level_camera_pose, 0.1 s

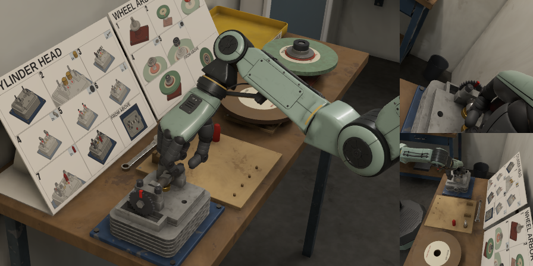R 11 807 1093, -5 100 -6, -74 -7 -67, 4, tips 24 40 128, 25 74 130, 8 52 90, -13 48 80. Camera 918, 3 55 84, 100 -5 0
R503702523495600494426493433004t500500500i500500500m500500500r500500500

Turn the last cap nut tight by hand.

R500702528495600495425493434005t499499500
